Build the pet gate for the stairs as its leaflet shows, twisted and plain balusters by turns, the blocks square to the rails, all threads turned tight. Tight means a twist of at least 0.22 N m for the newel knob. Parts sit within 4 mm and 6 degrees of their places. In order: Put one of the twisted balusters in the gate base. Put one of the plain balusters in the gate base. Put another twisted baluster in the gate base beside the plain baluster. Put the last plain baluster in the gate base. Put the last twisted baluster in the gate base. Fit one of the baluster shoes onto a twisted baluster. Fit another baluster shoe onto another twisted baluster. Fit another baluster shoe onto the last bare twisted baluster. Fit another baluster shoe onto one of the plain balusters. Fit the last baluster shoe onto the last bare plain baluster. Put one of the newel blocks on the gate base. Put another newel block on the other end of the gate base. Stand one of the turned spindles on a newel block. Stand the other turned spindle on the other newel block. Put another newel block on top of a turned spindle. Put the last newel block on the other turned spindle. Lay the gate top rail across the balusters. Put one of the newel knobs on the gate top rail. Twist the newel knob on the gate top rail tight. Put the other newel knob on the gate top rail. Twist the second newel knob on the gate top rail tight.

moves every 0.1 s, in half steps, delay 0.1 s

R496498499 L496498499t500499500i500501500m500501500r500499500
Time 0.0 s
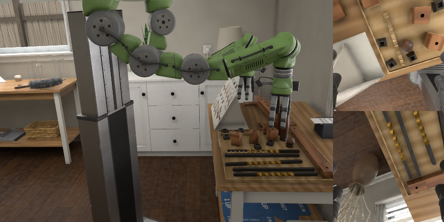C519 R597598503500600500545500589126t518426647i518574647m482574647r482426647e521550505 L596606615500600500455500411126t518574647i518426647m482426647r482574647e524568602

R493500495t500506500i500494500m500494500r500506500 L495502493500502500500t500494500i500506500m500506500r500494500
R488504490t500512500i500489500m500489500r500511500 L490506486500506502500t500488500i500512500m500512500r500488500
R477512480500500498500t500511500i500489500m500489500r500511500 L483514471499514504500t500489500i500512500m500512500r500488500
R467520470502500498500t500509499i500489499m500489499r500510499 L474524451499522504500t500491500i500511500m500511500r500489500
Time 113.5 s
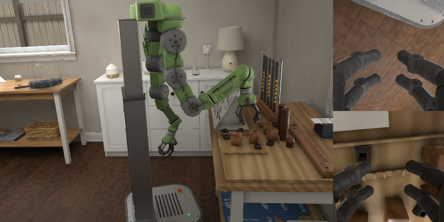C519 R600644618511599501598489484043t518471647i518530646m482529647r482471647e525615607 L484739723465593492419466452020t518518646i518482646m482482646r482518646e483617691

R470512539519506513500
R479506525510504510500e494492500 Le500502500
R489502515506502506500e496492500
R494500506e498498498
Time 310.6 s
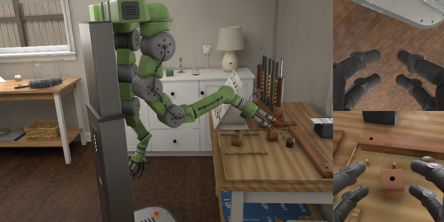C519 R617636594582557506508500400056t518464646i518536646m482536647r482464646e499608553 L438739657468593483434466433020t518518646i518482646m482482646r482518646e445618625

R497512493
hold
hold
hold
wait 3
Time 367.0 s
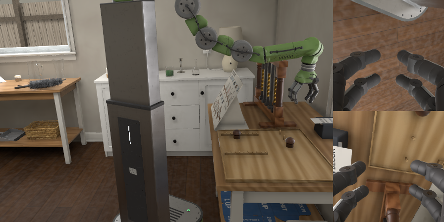C519 R657614594496599511401497487056t519464647i518536646m482536646r482464646e583551601 L424703678481593470478466409020t518518646i518482646m482482646r482518646e446581654

R450566434490504496500
R447570439489504495500
R447566448490504496500
R452558458491502497500
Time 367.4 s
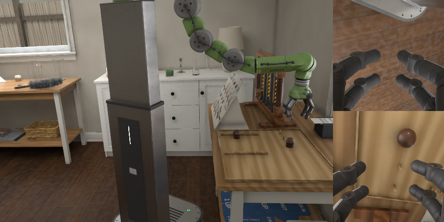C519 R646629580499600505401499489056t519464647i518536646m482536646r482464646e573561597 L424703678481593470478466409020t518518646i518482646m482482646r482518646e446581654

R464544469493502499500
R474528481
R486514492
R494504497499500499500
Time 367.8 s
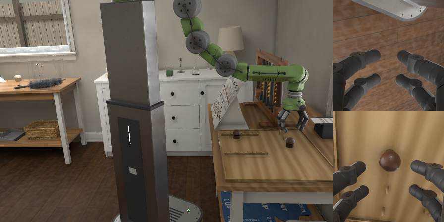C519 R639639573500600501400500491056t519464647i518536646m482536646r482464646e566565597 L423703678481593470478466409020t518518646i518482646m482482646r482518646e446581654

hold
hold
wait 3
R500500503
hold
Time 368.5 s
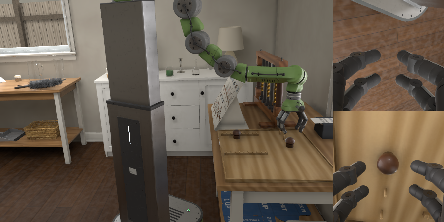C519 R638639573500600500400500491056t519464647i518536646m482536646r482464646e566566597 L424703678481593470478466409020t518518646i518482646m482482646r482518646e446581654

hold
hold
R497502500t500504500i500496500m500496500r500504500
R497512500i500494500m500494500r500506500
R499524501t500514497i500479496m500479496r500521496
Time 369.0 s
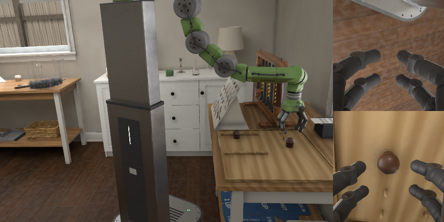C519 R638640573500600500400500491055t519465647i518535646m482535646r482465646e566566597 L424703678481593470478466409020t518518646i518482646m482482646r482518646e446581654

R500534500t500502500i500498500m500498500r500502500
R499542501
R499540501499500499500
R497532500
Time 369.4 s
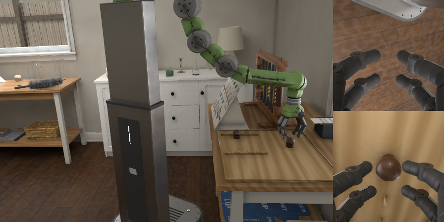C519 R639647573500600500400500491040t519471646i518527646m482527646r482473646e567566596 L424703678481593470478466409020t518518646i518482646m482482646r482518646e446581654

R497522500
R497512500
R499506501
hold
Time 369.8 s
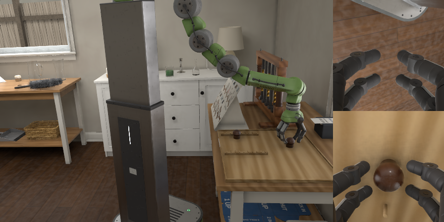C519 R638653573500600500400500491046t519469647i518531646m482531646r482469646e569566596 L424703678481593470478466409020t518518646i518482646m482482646r482518646e446581654

R497500500
hold
hold
Rt500503500i500498500m500498500r500503500
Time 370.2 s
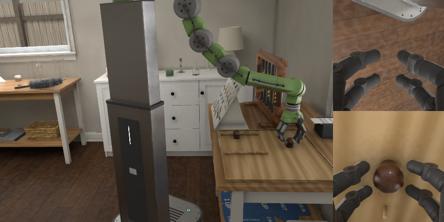C519 R638653573500600500400500491046t519469647i518531646m482531646r482469646e569566596 L424703678481593470478466409020t518518646i518482646m482482646r482518646e446581654

Rt500508500i500492500m500492500r500508500
Rt500506500i500495500m500495500r500505500
Rt500508498i500488497m500488497r500512497
Rt500502500i500499500m500499500r500501500
Rt500504501i500497501m500497501r500504501
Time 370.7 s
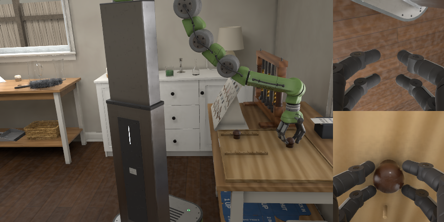C519 R638653573500600500400500491032t519477646i518524646m482524646r482476646e569566596 L424703678481593470478466409020t518518646i518482646m482482646r482518646e446581654

Rt500502501i500498502m500498502
Rt500502500i500498500m500498500r500502500
Rt500515494i500479492m500479492r500520492
Rt500518493i500475490m500476490r500525490
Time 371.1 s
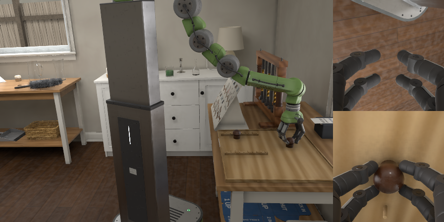C519 R638653573500600500400500491026t519480647i518521647m482521647r482479647e569566596 L424703678481593470478466409020t518518646i518482646m482482646r482518646e446581654

Rt500513495i500482493m500482493r500518493
R500492500t499509497i500487496m500487496r500513496
R499482501t499507498i500490497m500490497r500510497
R499468501t499505498i500492498m500493498r500507498
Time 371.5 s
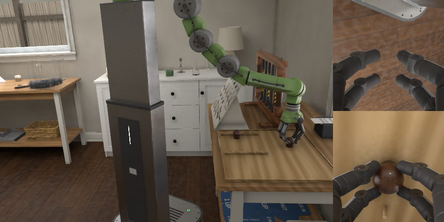C519 R638653573500600500400500491020t519483646i518518646m482518645r482483645e569566596 L424703678481593470478466409020t518518646i518482646m482482646r482518646e446581654

R500456503500498500500t499504498i500494498m500495498r500505498
R507440512500492503500t499503499i500496499m500497499r500503499
R516430526500484506500t500502499i500497499m500498499r500502499
R528426543500474506500t500504499i500495499m500495499r500505499
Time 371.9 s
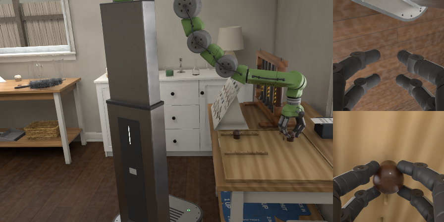C519 R639644574500600500401500489021t519482646i518519646m482519646r482482646e567566597 L424703678481593470478466409020t518518646i518482646m482482646r482518646e446581654

R540424557502466504500t500505498i500494498m500494498r500506498
R545426566503464503500t499506499i500492498m500492498r500508498
R545428572504462501500m500493498r500507498
R545430575504462498500t499505499i500493498
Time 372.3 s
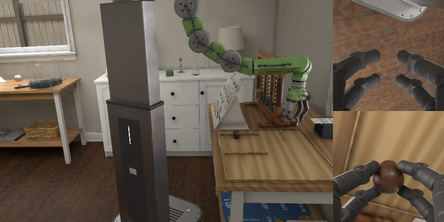C519 R647629585497600500406497467021t519482646i518519646m482519646r482482646e573560601 L424703678481593470478466409020t518518646i518482646m482482646r482518646e446581654

R545430578504462498500t500504499i500495499m500496499r500504499
R542430578504462498500t500502499i500497499m500497499r500502499
R538428579504462496500i500498499m500499500r500501500
R535428579503462494500t499501499i500499499r500501500
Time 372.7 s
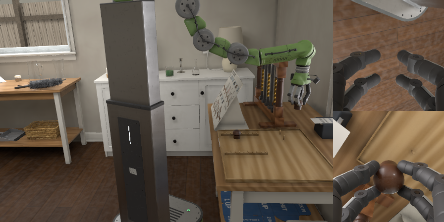C519 R657614602498600502419499441022t519482647i518519646m482519646r482482646e581552607 L424703678481593470478466409020t518518646i518482646m482482646r482518646e446581654

R532430580503462494500m501500500r500501500
R530426580503462494500t499501500i500499500r501500500
R524426580503462494500t500502499i500497499m500498499r500502499
R521422580503462494500t500504498i500494498m500494498r500505498
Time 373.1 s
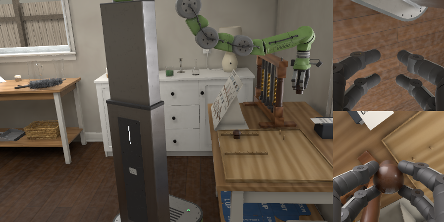C519 R665599619501600503439503421023t519481646i518520646m482520646r482481646e587544614 L424703678481593470478466409020t518518646i518482646m482482646r482518646e446581654

R518424577501462493500t500504499i500495499
R515420577500462492500t500505499i500493498m500493498r500506498
R511422576500462492500t500507498i500490497m500490497r500510497
R508420576503462491500r500509497
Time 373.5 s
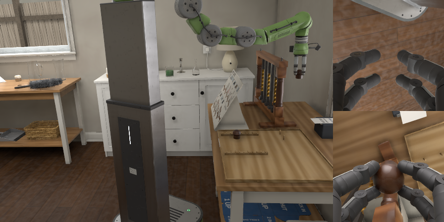C519 R669583636505600504464505407021t519482646i518519646m482519646r482482646e591535622 L424703678481593470478466409020t518518646i518482646m482482646r482518646e446581654

R505420576503464491500t499505498i500493498m500493498r500506498
R503418576501464490500t499503499i500496499m500496499r500504499
R501420575500464489500t499502499i500497499m500498499r500502499
R498426569500466489500t500501500i500498500r500502500
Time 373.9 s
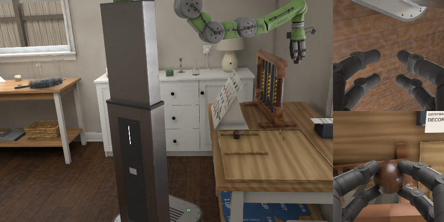C519 R672567653510599506491507401021t519482646i518519646m482519646r482482646e593524630 L424703678481593470478466409020t518518646i518482646m482482646r482518646e446581654

R495436558500472492500r500501500
R496454540500480494500t500503499i500495499m500495499r500504499
R495472523501488496500m500496499
R496486510i500497499m500497500r500503499
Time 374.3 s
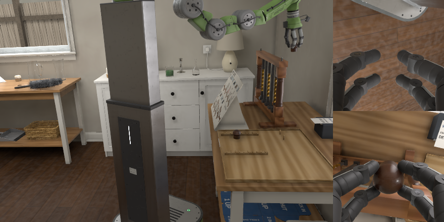C519 R672554666515599508512506401022t519481647i518519646m482519646r482481646e594516636 L424703678481593470478466409020t518518646i518482646m482482646r482518646e446581654

R496494502501498499500t499502499i500498499m500499499r500502499
Ri500499500m500499500r500501500
Rt499501500
Rt500503499i500495498m500495499r500504499
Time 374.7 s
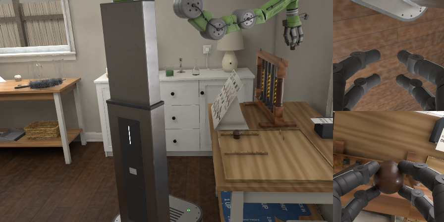C519 R672552667516598509515507401022t519482646i518520646m482520646r482481646e593516636 L424703678481593470478466409020t518518646i518482646m482482646r482518646e446581654

Rt500504499i500493498m500493498r500506499
Ri500495498m500495498r500505499
Rt500503499i500497499m500496499r500504499
R497496497t500502499i500498499m500498499r500502499
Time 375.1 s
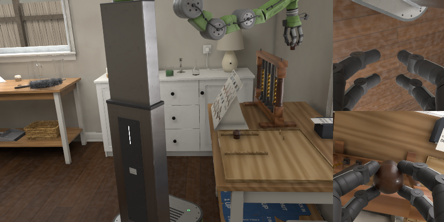C519 R672552667516598509515507401021t519482646i518519646m482519646r482481646e593516636 L424703678481593470478466409020t518518646i518482646m482482646r482518646e446581654

Ri500499500m500499500
Rt499501500r500501500
Rt499503499i500496499m500496499r500504499
Rt499504499i500493498m500493498r500506498 B501502499
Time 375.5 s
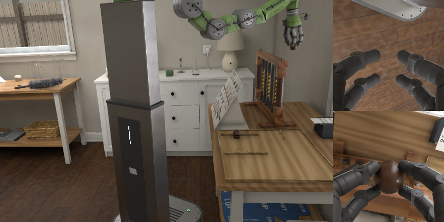C519 R672552667516598509515507401023t519482646i518520646m482520646r482481646e593516636 L424703678481593470478466409020t518518646i518482646m482482646r482518646e446581654

Ri500494498m500494498r500505498 B506506497
Rt500503499i500496499m500496499r500503499 B513513493
Rt500502499i500497499m500497499r500502499 B520521489
Ri500498499m500498499 B526528485
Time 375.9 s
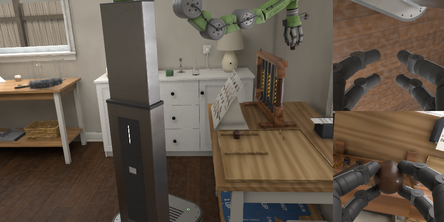C519 R672552667516598510514508401022t518482646i518519646m482519646r482481646e593516639 L424702681481594470477466409020t518518646i518482646m482482646r482518646e446581658

R492498512497500500500 B531534483
Rt500503499i500495499m500495499r500504499 B536539480
Rt500506498i500491497m500491497r500508498 B541543478
R500498497t500507498i500489497m500489496r500510497 B544546475
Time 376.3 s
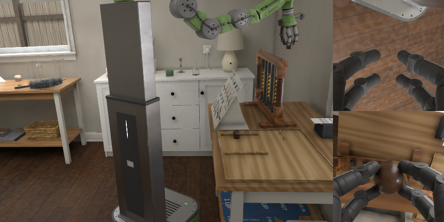C519 R669552677516598508509506401022t519482646i518520646m482520646r482481646e589516651 L422703703480593471472466410020t518518646i518482646m482482646r482518646e443581678

Ri500490497 B546549474
Rt499506498i500492497m500492497r500508497 B548550473
R497498500t499505498i500494498m500494498r500506498 B549551474
Rt499504499i500495499m500495499r500505499 B548550474
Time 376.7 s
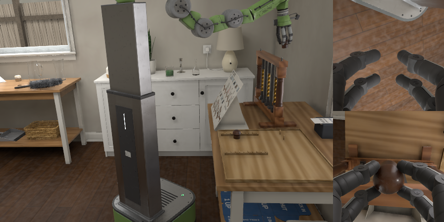C519 R667552689516598507501506400020t519482646i518519646m482518646r482482646e586515670 L423703734477593473465466413020t518518646i518482646m482482646r482518646e442581707

Rt500503499i500496499m500496499r500504499 B546549474
B543546476
Rr500504499 B540542478
Rt499502499i500497499m500497499r500503499 B536537480
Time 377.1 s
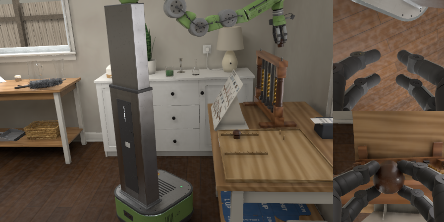C519 R666552704517598505494506400021t519482646i518519646m482519646r482481646e583516689 L426703766475593474459466416020t518518646i518482646m482482646r482518646e443581738

B531532483
Rr500502499 B524527486
Rt500504499i500495499m500495499r500505499 B518520490
Rt500506499i500493498m500492498r500507498 B512513493
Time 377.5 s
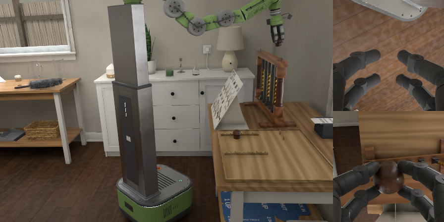C519 R666552713517598504489506401022t518481646i518519646m482519646r482481646e583516702 L430703787474593475455466418020t518518646i518482646m482482646r482518646e445581758

Rt500506498i500492497m500491497r500508497
Ri500493498m500493498r500507498
Rt500503499i500495499m500496499r500504499
Rt500502499i500497499m500497499r500502499
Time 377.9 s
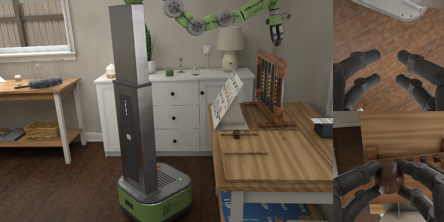C519 R666552715517598504487506401021t519482646i518519646m482519646r482482646e582516705 L430703792474593476454466418020t518518646i518482646m482482646r482518646e446581763

Rt499501499i500498499m500498499
Rt499501500i500499500m500499500r500501500
Rt499502499i500497499m500497499r500503499
Rt500506498i500492497m500492497r500507498
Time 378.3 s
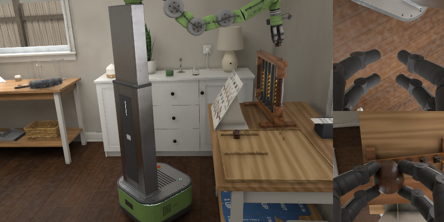C519 R666552713517598504487507401022t519481646i518520646m482520646r482481646e583516705 L431702791474593476454466418020t518518646i518482646m482482646r482518646e446581763

Ri500491497m500491497r500508498
hold
Rt500506498i500491497m500491497r500509497
R495498504500498500500
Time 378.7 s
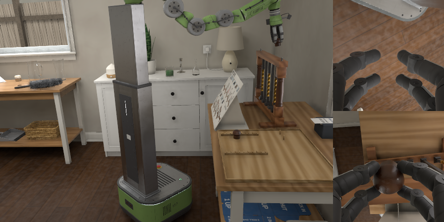C519 R666552714517598504487506401021t519482646i518519646m482519646r482482646e583516706 L431703792474593476454466418020t518518646i518482646m482482646r482518646e446581763

R493496514499496502500
R486492531498490504500i500492498m500492498r500508498
R480490548498482504500
R473488565495476504500
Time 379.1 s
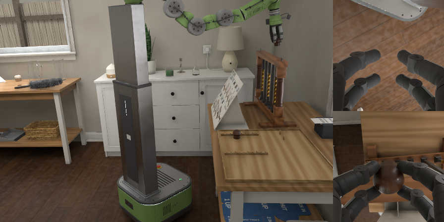C519 R665552717516599504491506401021t519482646i518519646m482519646r482482646e583515707 L431703792474593476454466418020t518518646i518482646m482482646r482518646e446581763

R468488576494472508500t499504499i500493498m500493498r500506498
R464488583494470511500i500495498m500494498r500505498
R460492581496468512500t499503499m500495498r500504498
R462498573494470511500i500497499m500496499r500504499
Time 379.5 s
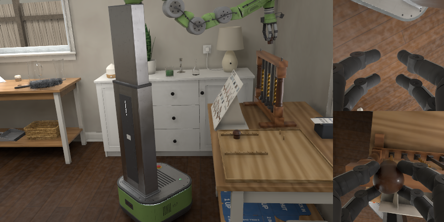C519 R659550732510599503510502401021t519482646i518519646m482519646r482482646e581510715 L431703792474593476454466418020t518518646i518482646m482482646r482518646e446581763

R466508557494476511500t500503499
R473518540497482510500t500504499i500495499m500494499r500506499
R482524522499488506500m500494498r500506498
R491524509499494502500
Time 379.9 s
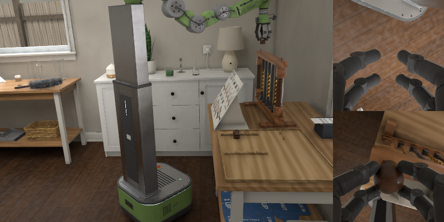C519 R653552745501600501529500404022t519482646i518519646m482519646r482481646e580507722 L431703792474593476454466418020t518518646i518482646m482482646r482518646e446581763

R495518502500498500500t499503499i500496499m500496498r500504499
R496508500t499502499i500498499m500497499r500502499
Rt499501500m500498500r500501500
hold
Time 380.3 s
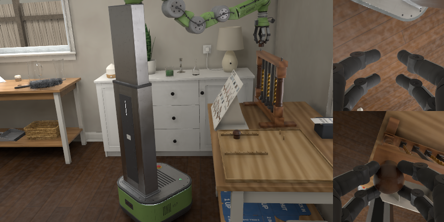C519 R652556746500600500531500405022t518482646i518519646m482519646r482481646e580510723 L431703792474593476454466418020t518518646i518482646m482482646r482518646e446581763

Rt500503499i500495499m500495498r500504499
Ri500496499
Rt500502499i500498500m500497499r500503499
R498500499i500499500m500498500r500502499
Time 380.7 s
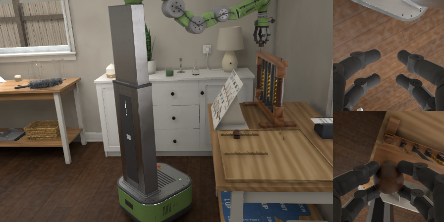C519 R652556746500600500531500405022t519481646i518519646m482519646r482481646e580510723 L431703792474593476454466418020t518518646i518482646m482482646r482518646e446581763

R496504500i500498499m500497499r500503499
R496506500t500503499i500496499m500495499r500504499
R496508500t500504499i500495498m500494498r500505498
R496510500i500494498m500494498r500506498
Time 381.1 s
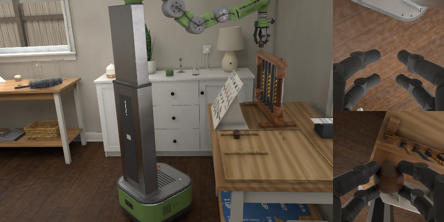C519 R652557746500600501531500405022t519481646i518519646m482519646r482481646e579511722 L431703792474593476454466418020t518518646i518482646m482482646r482518646e446581763

R496510500
R497508501i500495499
R498510499i500496499m500495499r500505499
R496510498t499503499m500496499r500504499
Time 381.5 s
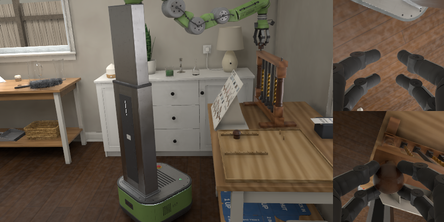C519 R652560746500600500531500405021t519482646i518519646m482519646r482481646e579512723 L431703792474593476454466418020t518518646i518482646m482482646r482518646e446581763

R496508500i500497499
R497506501t499502499m500497499r500503499
R497502501i500498499
hold
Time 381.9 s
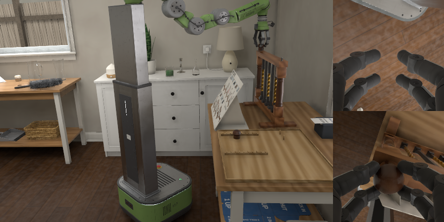C519 R652562746500600500531500405022t518482646i518519646m482519646r482481646e579514722 L431703792474593476454466418020t518518646i518482646m482482646r482518646e446581763

R497504501t500504499i500495499m500494498r500505499
Rt500506499i500491498m500491497r500508498
Rt500507498i500489497m500489496r500510497
Rt500506498i500491497m500490497r500509497
R498502499500522500500t500512495i500482493m500481493r500518493
R496500498500566500500t500522489i500468484m500467483r500531484
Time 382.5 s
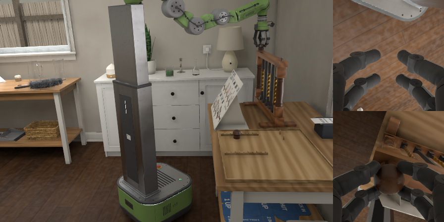C519 R652562746501600501531500405020t519483646i518519646m482519646r482482646e579514723 L430703792474593476454466418020t518518646i518482646m482482646r482518646e446581763

R498500499500598500500t499528485i500460477m500460476r500539477
R497500501500608500500r500538476
R497498501500608500500r500538477
R497498501500608500500
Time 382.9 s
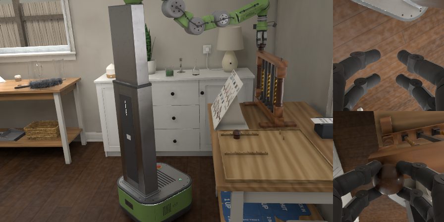C519 R652562746501600500471500404017t519484645i518517645m482517645r482484645e580517723 L431703792474593476454466418020t518518646i518482646m482482646r482518646e446581763

R496498500500610500500
R496498500501610498500
R496500500501608498500
R496500500502608501500
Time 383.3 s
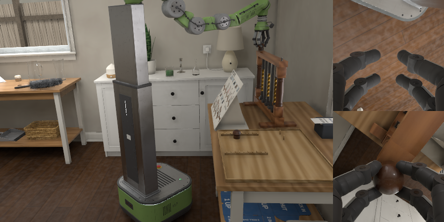C519 R652562746501600500411501454017t519485645i518517645m482517645r482484645e581522723 L431703792474593476454466418020t518518646i518482646m482482646r482518646e446581763

R496500500502608501500
R496500500500608500500
R496500500500608500500
R496500500502608501500
